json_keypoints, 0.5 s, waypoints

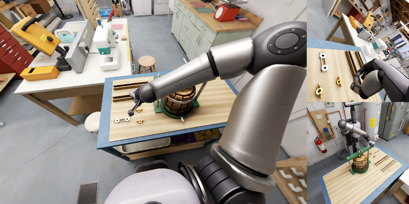R 430 20 1038, 3 0 -100, 87 49 3, 0, tips 15 33 91, 16 43 91, 5 37 62, -9 34 56. Base. Head -10 56. Camera 122 -13 1487, 55 -10 -83, -17 -98 0
{"arm": {"points": [426.4, 20.2, 1158.1, 421.4, 15.5, 1037.9, 438.8, 25.2, 1038.5], "thumb": [14.6, 32.6, 90.8], "index": [16.0, 43.0, 91.4], "middle": [5.1, 36.6, 62.1], "ring": [-8.5, 33.8, 55.7]}, "base": [0.0, 0.0, 0.000], "head": [-0.174, 0.973]}

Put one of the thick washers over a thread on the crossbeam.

{"arm": {"points": [431.2, 54.3, 1115.6, 412.4, 47.0, 995.3, 452.6, 62.7, 995.9], "thumb": [13.5, 14.3, 91.0], "index": [13.8, 64.1, 90.8], "middle": [5.1, 36.7, 62.3], "ring": [-8.6, 33.6, 56.0]}, "base": [0.0, -0.3, 0.000], "head": [-0.175, 0.973]}
